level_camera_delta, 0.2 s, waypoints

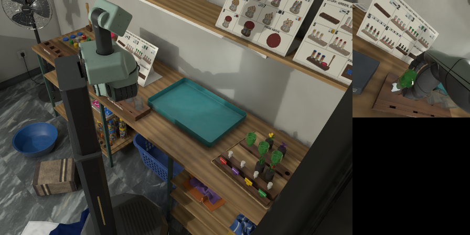R -418 1255 1784, 8 100 5, 81 -10 57, 66, tips 20 13 149, 31 98 150, 8 98 150, -13 51 70. Base. Camera 1400, 2 68 74, 100 -3 0

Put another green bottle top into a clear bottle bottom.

R500498500500499500501t500501500i500502500m500501500r500499507 B500500499
